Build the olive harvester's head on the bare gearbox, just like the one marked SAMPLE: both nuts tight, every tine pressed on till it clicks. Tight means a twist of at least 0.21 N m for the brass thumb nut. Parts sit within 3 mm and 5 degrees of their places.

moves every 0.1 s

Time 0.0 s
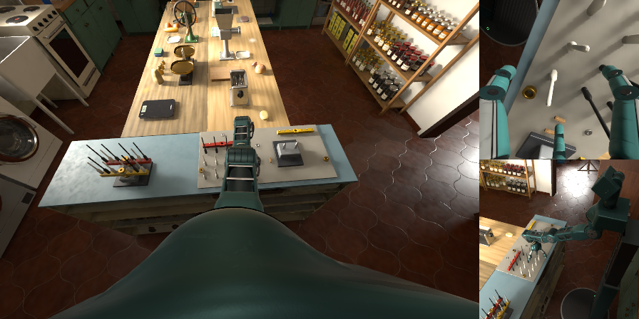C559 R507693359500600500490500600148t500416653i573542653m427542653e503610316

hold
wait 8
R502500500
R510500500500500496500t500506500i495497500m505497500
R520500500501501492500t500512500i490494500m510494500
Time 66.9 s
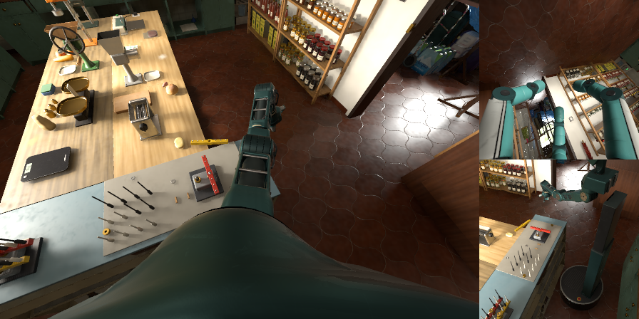C559 R543656409528571564487436576053t500465653i530517652m470517652e514602320

B500500560
B500500555
B500500550
R501500499 B500500544
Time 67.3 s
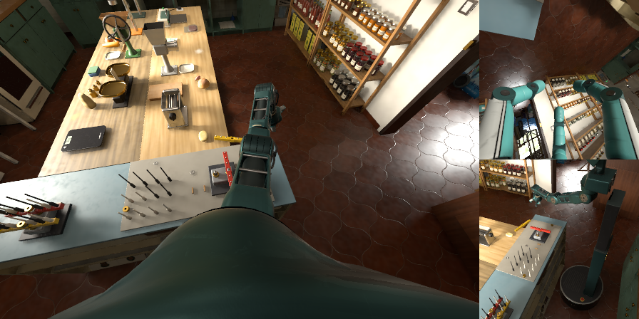C559 R543656409528571564487436576053t500465653i530517652m470517652e514601320

B500500538
B500500532
R501500500 B500500526
B500500519
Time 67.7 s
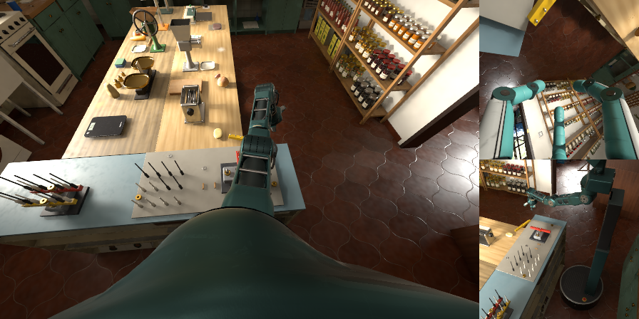C559 R544656409528571564487436576053t500465653i530517652m470517652e514602320

B500500512
R502500500500501500500 B500500506
hold
hold
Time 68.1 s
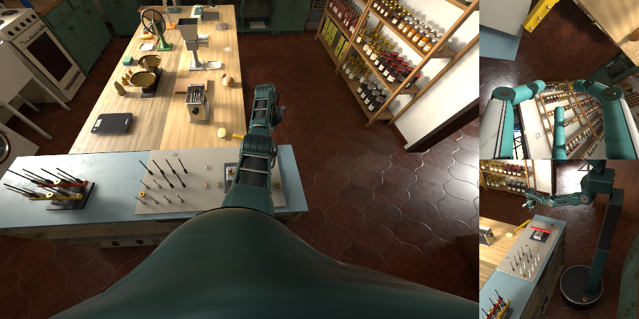C559 R544656409529571564488436576053t500465653i530517652m470517652e514601320

hold
hold
R495494504498490497500
R491487508496479494500
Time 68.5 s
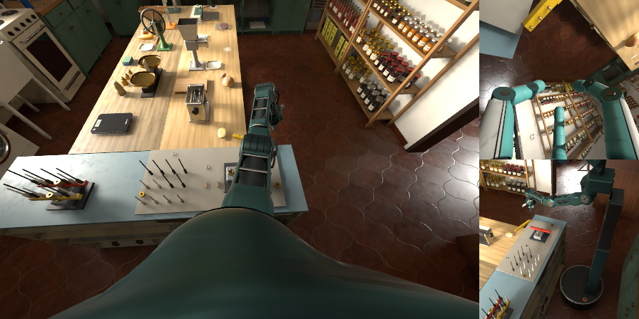C559 R543654410524572565478438576053t500465653i530517652m470517652e514601320

R487482511495472492500
R485482512494468491500
R483482512493464489500
R483483510493463488500
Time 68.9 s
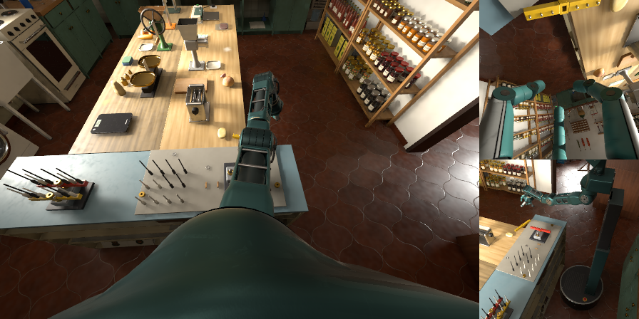C559 R536646415502576565436451559053t500465653i530517652m470517652e513597322

R482484509494461486500
R482484509494460485500
R483486508494460483500
R485487506494459482500
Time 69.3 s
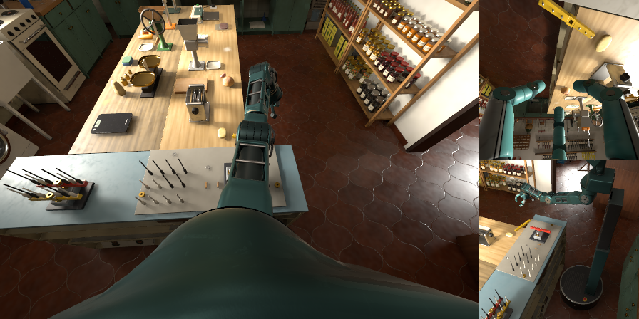C559 R528640418485583553404474513053t500465653i530517652m470517652e511593324

R485489505494459481500
R486489505494460481500
R488489504494461480500
R489489502494462480500
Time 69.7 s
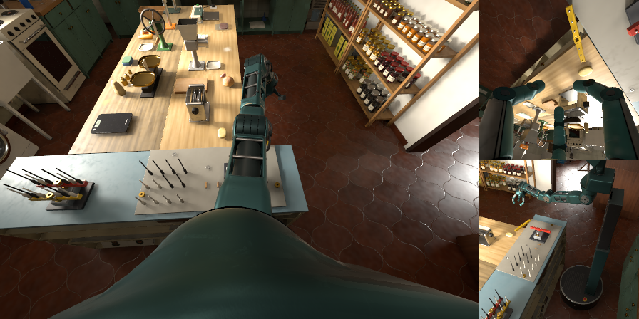C559 R523636419483592537407498463053t500465653i530517652m470517652e509588326

R490489500494463480500
R491488498493465480500
R491488495492467482500
R492488492491469484500
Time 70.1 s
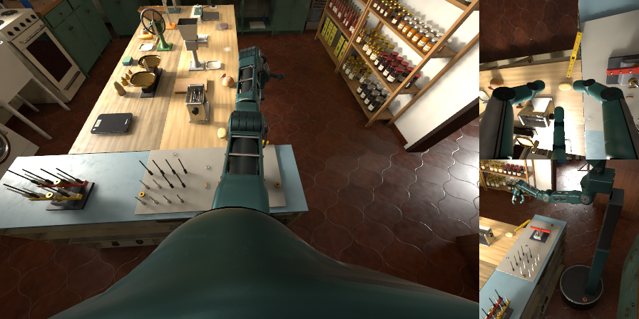C559 R518631418497598519446514417053t500465653i530517652m470517652e506586327

R492489490491473486500
R493490491491478489500
R496494494494487494500
hold
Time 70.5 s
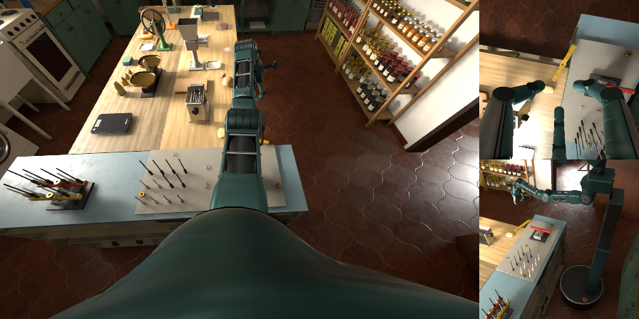C559 R516627414507599509472511405053t500465653i530517652m470517652e504585328

hold
hold
hold
hold
hold
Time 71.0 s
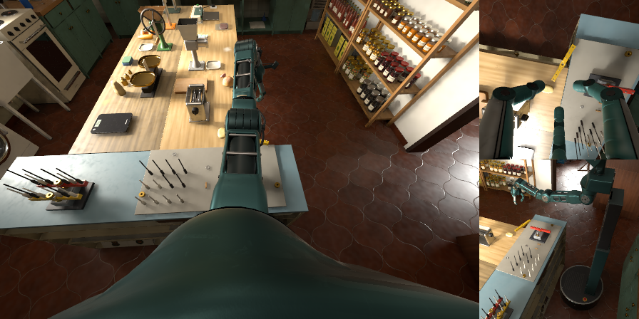C559 R516627414507599509471511405053t500465653i530517652m470517652e504585328

R499500499
hold
hold
hold
R500501500
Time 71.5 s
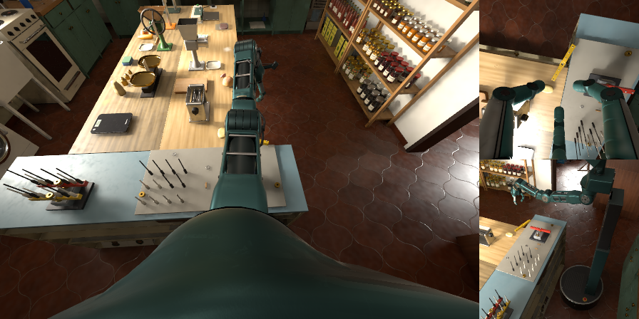C559 R516627414507599509471511405053t500465653i530517652m470517652e504585327

R500504500e500504500
R500509500e500509500
R500513500e500513500
R500516500e500517500
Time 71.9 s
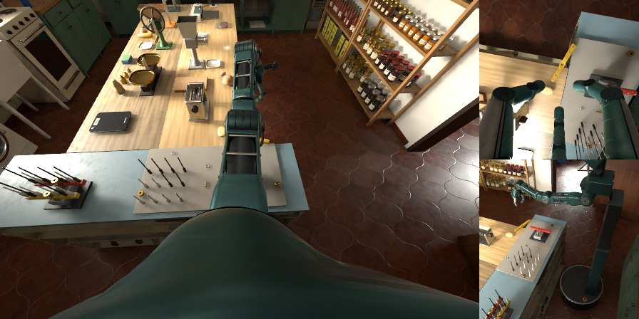C559 R516628414507599509471511405053t500465653i530517652m470517652e504585327

R500520500e500520500
R500525500e500522500
R500525500e500522500
R500522500e500521500
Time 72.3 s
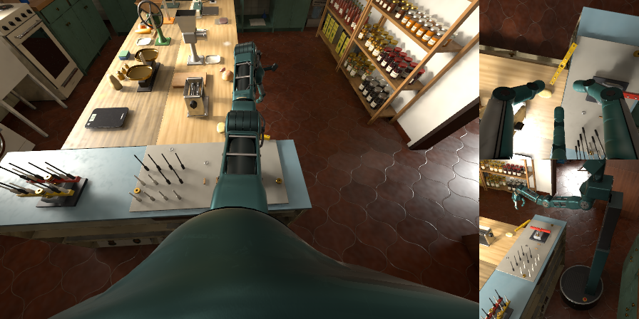C559 R516629414507599509471510405053t500465653i530517652m470517652e504586327

R500521500e500521500
R500521500e500521500
R500521500e500521500
R500521500e500521500
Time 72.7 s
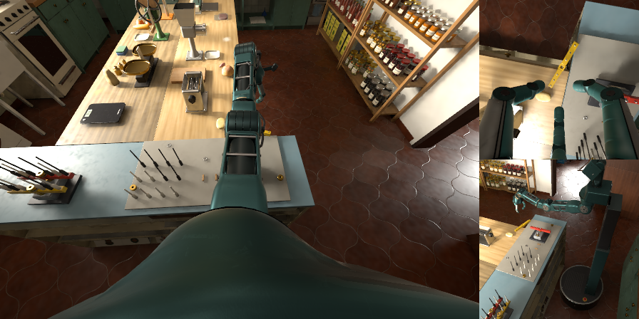C559 R516629414507599509471511405053t500465653i530517652m470517652e504585327

R500520500e500521500
R500520500e500521500
R500521500e500522500
R500522500e500522500
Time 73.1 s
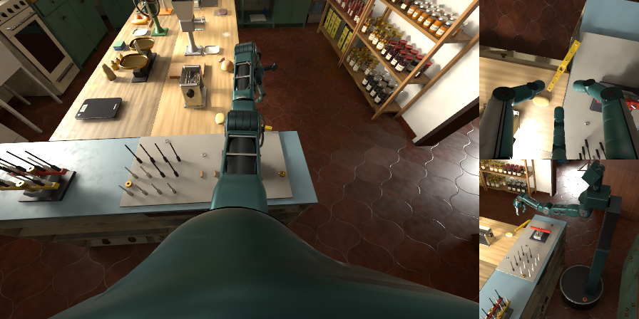C559 R516629414507599509471511405053t500465653i530517652m470517652e504585327

R500521500e500522500
R500521500e500522500
R500522500e500522500
R500522500e500522500
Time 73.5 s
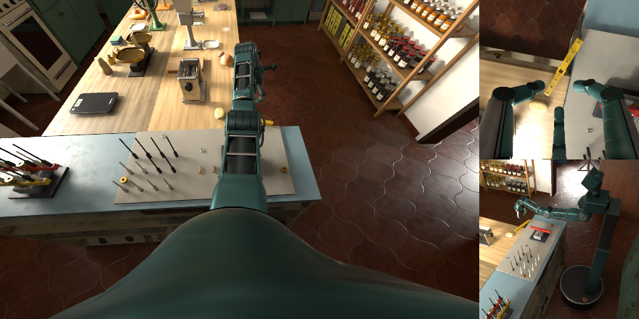C559 R516629414507599509471511405053t500465653i530517652m470517652e504585327

R500523500e500523500
R500522500e500523500
R500523500e500523500
R500523500e500523500
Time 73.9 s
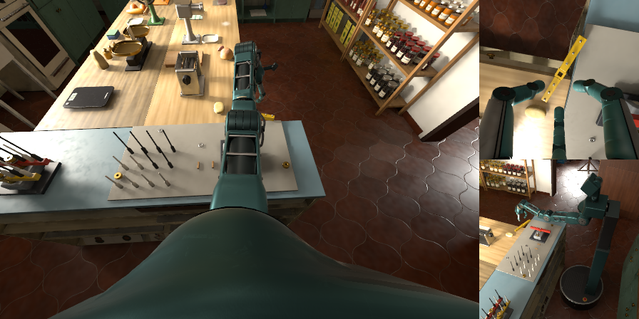C559 R516629414507599509471511405053t500465653i530517652m470517652e504585327

R500524500e500524500
R500522500e500523500
R500522500e500523500
R500521500e500522500
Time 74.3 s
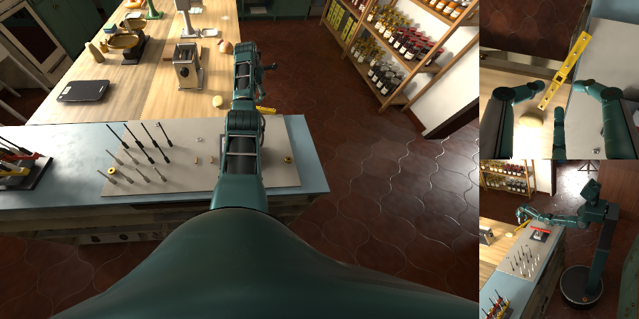C559 R516629414507599509471511405053t500465653i530517652m470517652e504585327

R500518499e500521500
R500513500e500517500
R500509500e500511500
R500504500
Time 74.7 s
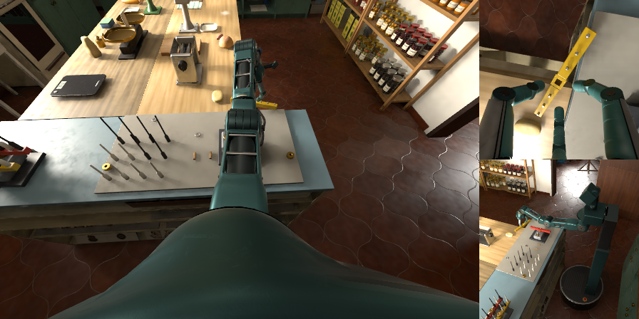C559 R516627414507599509471511405053t500465653i530517652m470517652e504585327

hold
hold
hold
R501501500499500501500t500501500i499499500m501499500
R503501500497499501500t500506498i493496498m507496498
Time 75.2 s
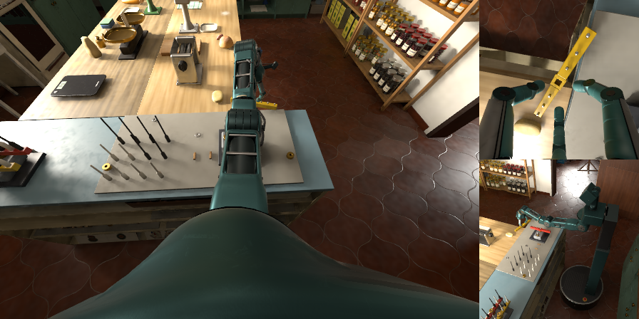C559 R516628414506599508471510405053t500465653i530517652m470517652e505585328

R504500501496499501500t500502500i499499500m501499500
R504499501497500501500t500506499i493496498m507496498
R502499500t500498501i502501501m498501501
Rm498501501
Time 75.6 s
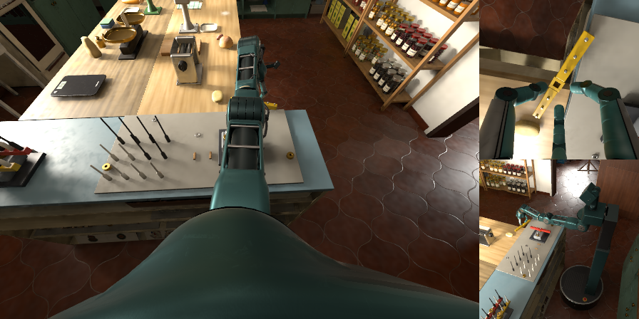C559 R518627414505600504472505404042t500470652i525515651m475514651e506578329

hold
Rt500499500
hold
hold
R500503500
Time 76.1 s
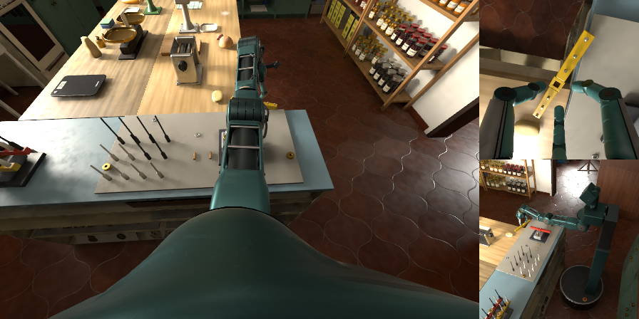C559 R518627414505600504472506404049t500467652i528516652m472516653e506578329

R500509500e500506501
R500517500e501513501
R500521500e501518501
R500519500e501517501
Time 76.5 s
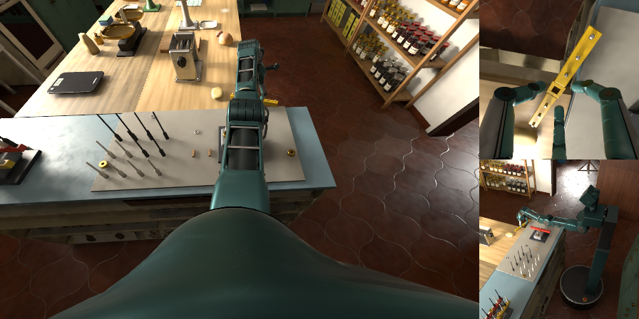C559 R518630414505600504472505404049t500467652i528516652m472516653e506578329

R500515500e501515501
R500511500500500500500e500513501
Re500509501
R500501500
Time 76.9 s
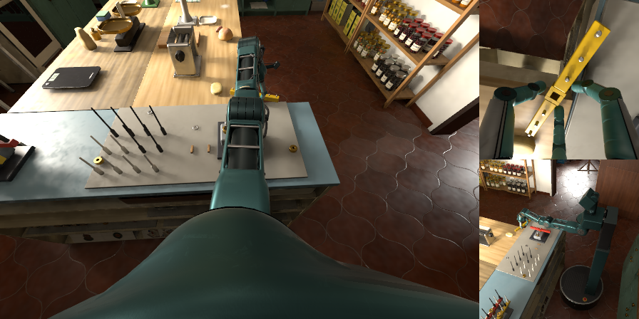C559 R518627414505600504472505404049t500467652i528516652m472516653e506577329

hold
hold
hold
Rt500504500i497498500m504498500
R500501500t500509500i496498500m505497500
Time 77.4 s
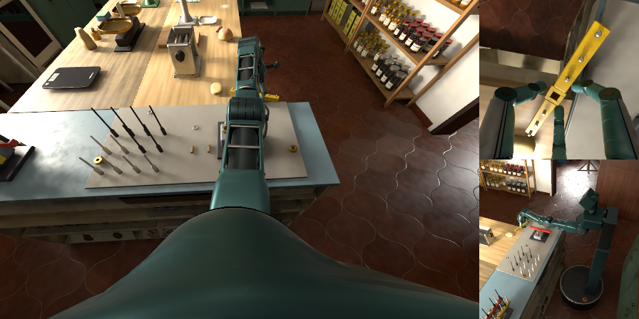C559 R518628414505600504472505404046t500469652i527516652m473516653e506578329

Rt500507500i496497500
Rt500505500i496497500m505497500
Rt500499500i496498500m504497500
Rt500501500i499500500m501499500
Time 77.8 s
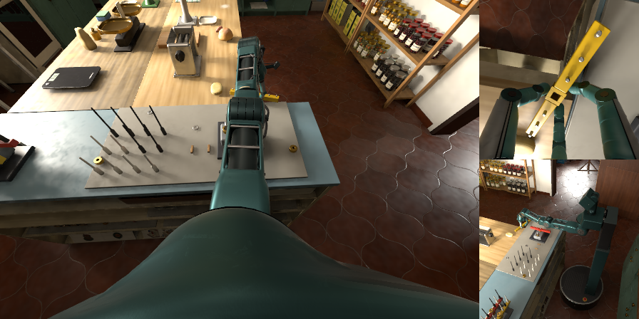C559 R518628414505600504472505404036t500473653i523513653m478513653e506578329

Rt500512495i486492493m515491492
Rt500524489i473485484m527484483
Rt500529484i467481477m533481476
Rt500529485i473484481m527484481
Rt500528486i475485483m526485483
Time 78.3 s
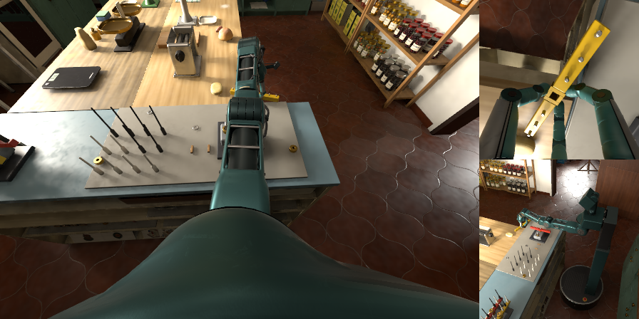C559 R518628414505600504472505404025t500474652i516509650m484509650e506578329

Rt500527487i477486485m523486485
Rt500525488i479487487m521487487
R500496500i480488488m520488488
R500491500t500524489i481488488m519488488e500489501
R500488500t500523489i482488489m518488489e500487501
Rt500522490i483489490m517489490
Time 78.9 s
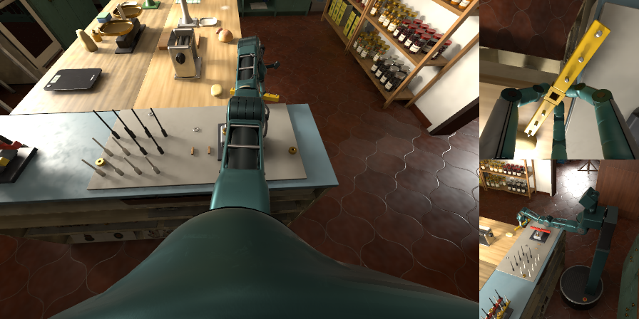C559 R518628414505600504472505404025t500474652i517510650m484509650e506577329

R500499499i483489490m517489490
Ri484489490m517489490
Ri484488490m516488490
Ri484488490m516488490
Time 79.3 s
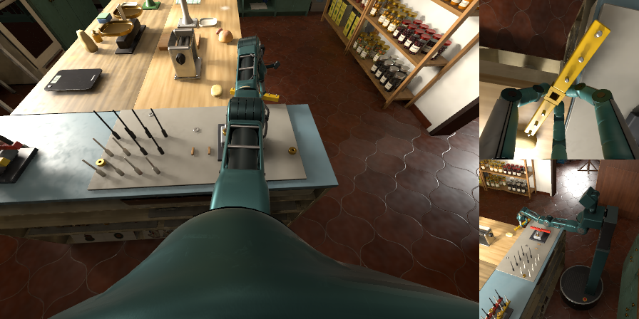C559 R518628414505600504472505404026t500474652i517510650m484509650e506578329

Ri484488490m516488490
R500496499i485488490m516488490
R500490500i485488490m515488490e500488501
R500483500i485488491m515488491e500478501
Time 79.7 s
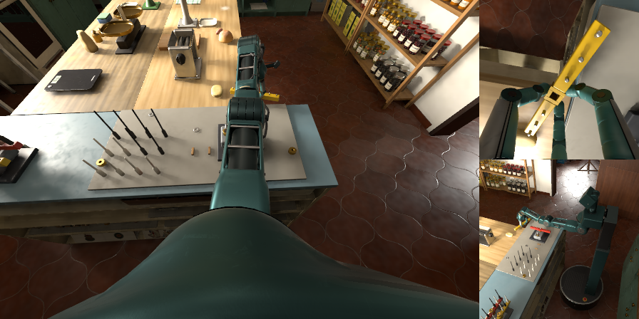C559 R518627414505600504472505404026t500474652i517510650m484509650e506577329

R500475500i485488491m515488491e500474500
R500473499i485488490m515488490e500475500
R500472499i485488490m515488490e500475501
R500475499t500521491i485488491m515488491e500476500
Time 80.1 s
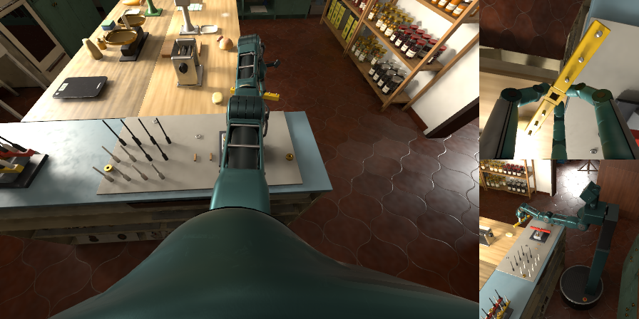C559 R518626414505600504472505404026t500474652i517510650m484509650e506577329

R500478500i486487491m515488491e500477500
R500478500i486487491m514488491e500476500
R500477499i486487491m514488491e500476500
R500478499i487488492m513488492e500477500
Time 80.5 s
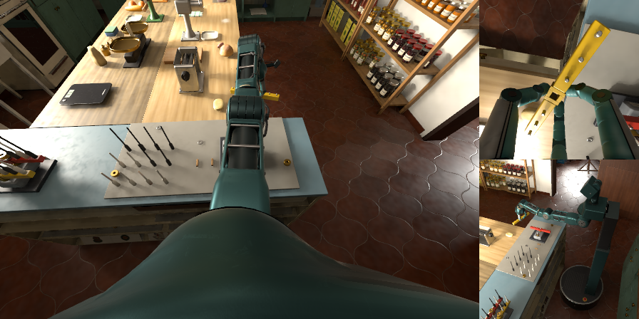C559 R518626414505600504472505404026t500474652i517510650m484509650e506577329

R500483500t500520491i487488492m513488492e500479500
R500490500i488488492m513488492
Ri488487492m512488492
Ri488487492m512488492
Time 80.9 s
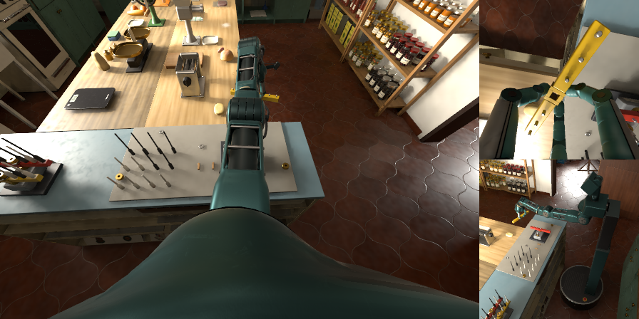C559 R518628414505600504472505404026t500474652i517510650m484509650e506578329

Ri488487492m512487492
Ri488487492m512487492
Ri488487492m512487492
R499499495500502500500i488487492m512487492
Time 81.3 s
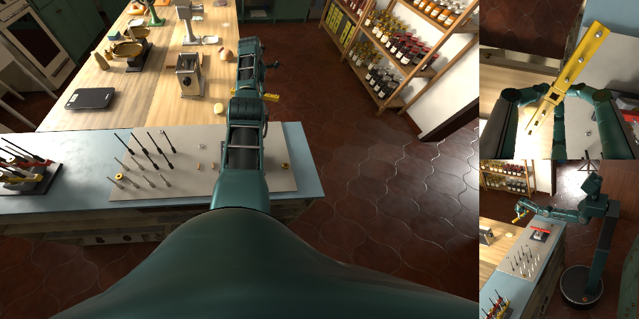C559 R518627414505600504471505404026t500474652i517510650m484509650e506578329

R497498487500504500500i488487492m512487492
R496498477501507500500i488487492m512487492
R495498468501511501500i489487492m512487492
R494499461501516501500i489487492m511487492
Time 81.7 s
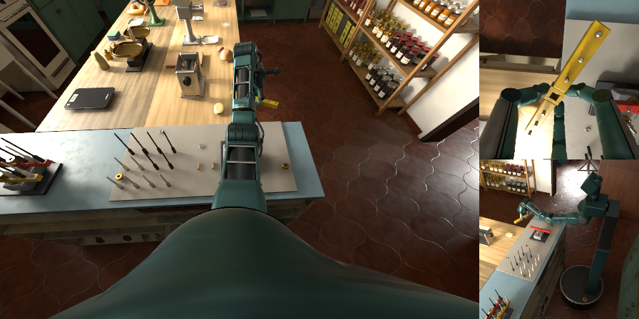C559 R516627403505600505459507409026t500474652i517510650m484509650e504594324

R493499456502520501500i489487492m511487492
R492500455502520501500t500521491i489487492m511487492
R493500459501517500500i489487492m511487492
R494500466501513500500i489487492m511487492
